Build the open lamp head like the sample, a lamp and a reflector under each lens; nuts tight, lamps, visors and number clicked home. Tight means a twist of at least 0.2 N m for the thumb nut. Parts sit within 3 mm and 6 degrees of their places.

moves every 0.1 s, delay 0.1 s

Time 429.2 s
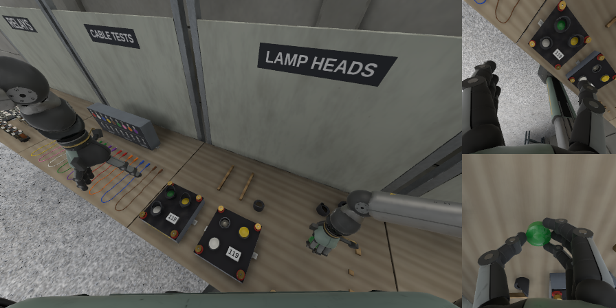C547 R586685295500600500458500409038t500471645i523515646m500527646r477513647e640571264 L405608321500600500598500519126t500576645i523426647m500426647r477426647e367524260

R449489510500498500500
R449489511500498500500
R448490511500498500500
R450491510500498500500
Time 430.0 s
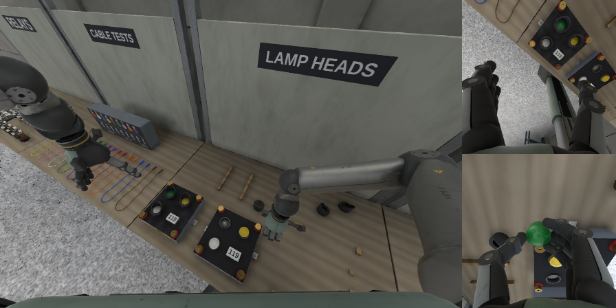C547 R538676306500600500464500407038t500471645i523515646m500527646r477513647e602576307 L405608321500600500598500519126t500576645i523426647m500426647r477426647e367524259

R450490511500497500500e448488527
R449489511e445484523
R450489510500498500500e446485518
R449490511501498501500e449491512
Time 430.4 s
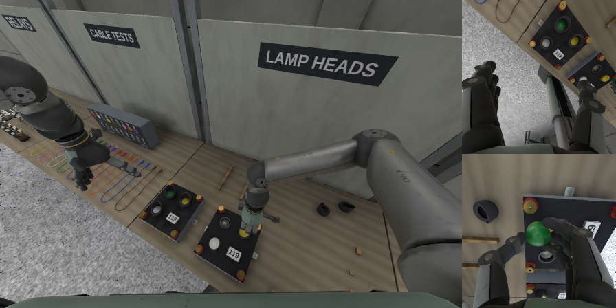C547 R516672311500600500468500405038t500471645i523515646m500527646r477513647e579569317 L405608321500600500598500519126t500576645i523426647m500426647r477426647e367524259

R451493510501498501500e453499507
R460504508500498501500
R473518505
R488525502
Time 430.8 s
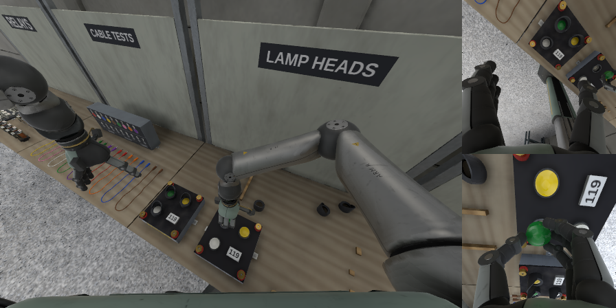C547 R498671315500600500470500405038t500471645i523515646m500527646r477513647e565569319 L405608321500600500598500519126t500576645i523426647m500426647r477426647e367524259

R497524500t500509498i500496499r500495498
R502514499501500500500t500510497m500495499r500494497
Rt500509498m500496499r500495498
Rt500507499i500497499m500497500
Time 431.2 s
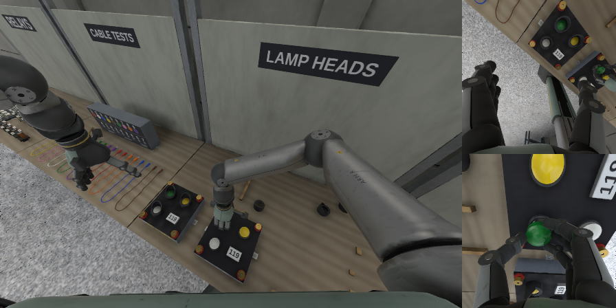C547 R494680315500600500470500404037t500472645i523515646m500527646r477513646e560576318 L406607321500600500598500519126t500576645i523426647m500426647r477426647e367524259

R500499499r500496499
R500500499
R500502498t500507498
R501504497
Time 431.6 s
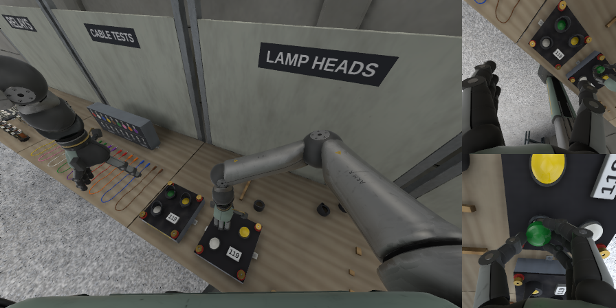C547 R494681315500600500470500405038t500471645i523515646m500527647r477513647e560576318 L405607321500600500598500519126t500576645i523426647m500426647r477426647e367524259

R501505497
R500504497
hold
hold
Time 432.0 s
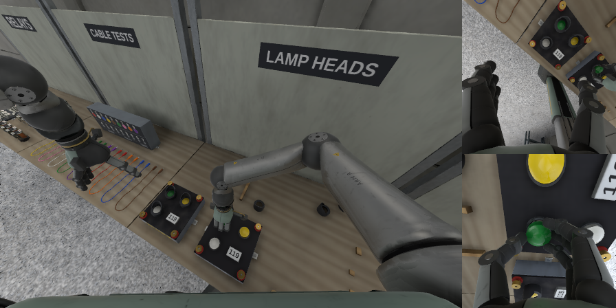C547 R494683315500600500470500404038t500472645i523515646m500527647r477513647e559577318 L405607321500600500598500519126t500576645i523426647m500426647r477426647e367524259

R501500499
hold
hold
hold
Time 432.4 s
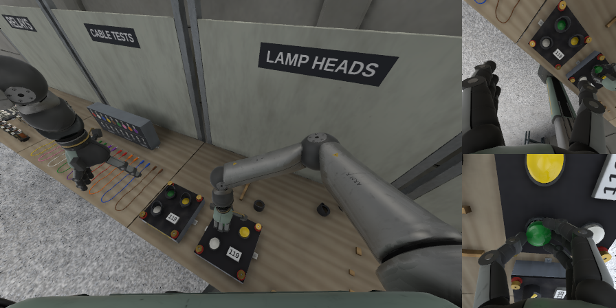C547 R494683315500600500470500405038t500472645i523515646m500527647r477513647e559578318 L405607321500600500598500519126t500576645i523426647m500426647r477426647e367524259

hold
hold
R502499499
hold
R502499499
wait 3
R501500499
R501502499
R501503499
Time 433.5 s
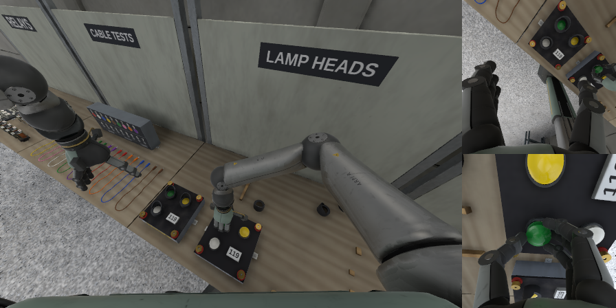C547 R494683315500600500470500405038t500472645i523515646m500527647r477513647e559578318 L405607321500600500598500519126t500576645i523426647m500426647r477426647e367524259

R501503499
R501503499
hold
hold
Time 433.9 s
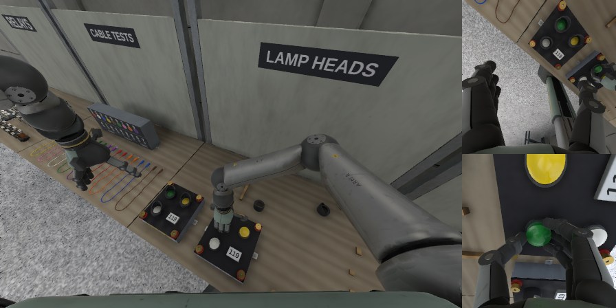C547 R494685315500600500470500405038t500471645i523515646m500527647r477513647e559579318 L405607321500600500598500519126t500576645i523426647m500426647r477426647e367524259

Rt500506499r500497499
R501499499t500502500i500499500m500499500r500499500
Rt500499500i500501500m500501500r500501500
hold
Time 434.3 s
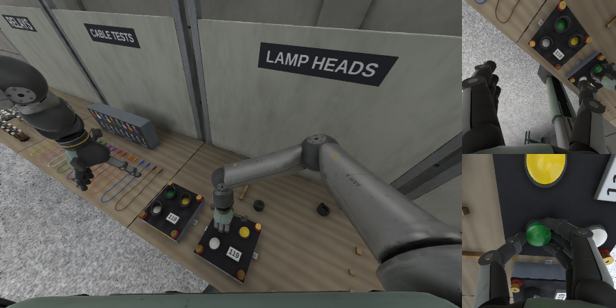C547 R494685315500600500470500405039t500471645i523515647m500527647r477513647e559579318 L405607321500600500598500519126t500576645i523426647m500426647r477426647e367524259

Rt500499500i500501500m500501500r500501500
Ri500502500m500502500r500502500
Rt500497500i500504500m500503500r500504500
R501498499t500493500i500510500m500507500r500510500
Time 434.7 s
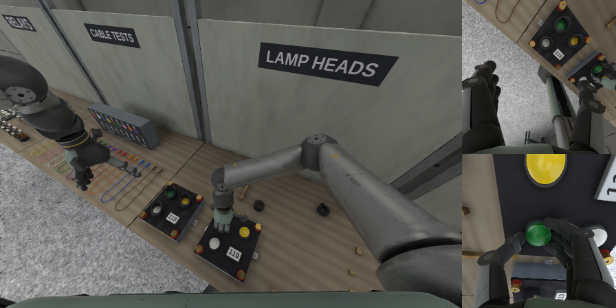C547 R494685315500600500470500405042t500469645i523517647m500529647r477515647e559579318 L405607321500600500598500519126t500576645i523426647m500426647r477426647e367524259

R501490499t500490500i500517500m500509500r500517500
R503481501t500488500i500518500m500511500r500520500
R515478508500504500500t500488500i500517500m500511500r500519500
R528482515500509500500t500488500i500514500m500512500r500516500
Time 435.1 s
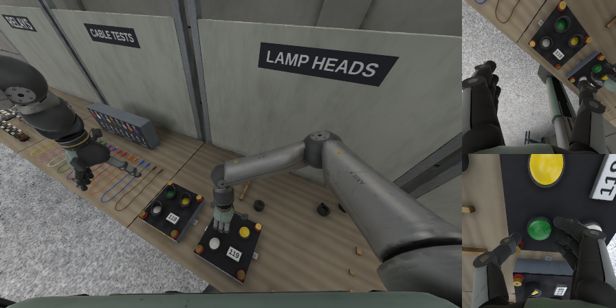C547 R495679315500600500470500405061t500460645i523533647m500539647r477532647e560576318 L405607321500600500598500519126t500576645i523426647m500426647r477426647e367524259

R539492522500513500500t500488500i500512500m500511500r500513500
R546500526500515500500t500492500e539494496
R547505527500515500500t500496500m500503500e537496494
R547505528500516500500t500499500m500499500e536498492
